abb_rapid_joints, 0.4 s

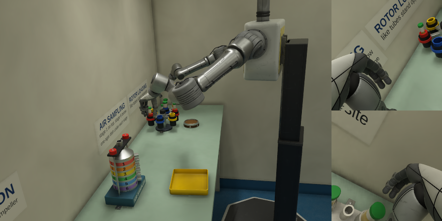R joints 53 44 -68 63 51 -37 39, 811 -331 966, 0 1 -100, 100 9 0, 55, tips 13 15 134, 25 87 135, 6 86 135, -11 43 71. L joints 32 64 -52 120 34 -58 51, 600 277 1052, 0 0 -100, -96 28 0, 49, tips 13 -18 134, 25 -83 135, 7 -84 136, -11 -43 71. Torso joints 925. Base. Camera -153 1537 1589, 43 -84 -33, -90 -44 -8
T_ROB_R: MoveAbsJ [53.3,43.7,-68.1,63.3,50.7,-37.2,39.1], vmax, fine, tool0;
T_ROB_R: g_MoveTo 55.1;
T_ROB_R: Set_thumb [12.8,15.2,133.9];
T_ROB_R: Set_index [25.3,86.5,135.2];
T_ROB_R: Set_middle [6.4,86.3,134.9];
T_ROB_R: Set_ring [-10.9,43.1,71.4];
T_ROB_L: MoveAbsJ [31.7,63.9,-52.1,120.1,34.4,-57.6,51.3], vmax, fine, tool0;
T_ROB_L: g_MoveTo 49.3;
T_ROB_L: Set_thumb [13.2,-18.1,134.4];
T_ROB_L: Set_index [25.2,-83.4,135.5];
T_ROB_L: Set_middle [6.7,-83.9,135.6];
T_ROB_L: Set_ring [-10.6,-43.3,71.1];
Set_torso [925.1];
Set_base [0.0,0.0,0.0];

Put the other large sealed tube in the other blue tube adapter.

T_ROB_R: MoveAbsJ [53.3,43.4,-68.2,62.6,50.5,-37.0,39.0], vmax, fine, tool0;
T_ROB_R: g_MoveTo 55.0;
T_ROB_R: Set_thumb [13.2,15.1,133.9];
T_ROB_R: Set_index [25.3,86.7,135.2];
T_ROB_R: Set_ring [-10.9,43.1,71.5];
T_ROB_L: g_MoveTo 49.1;
T_ROB_L: Set_thumb [13.4,-18.2,134.4];
T_ROB_L: Set_index [25.2,-83.6,135.5];
T_ROB_L: Set_middle [6.6,-83.9,135.6];
T_ROB_L: Set_ring [-10.6,-43.0,71.1];
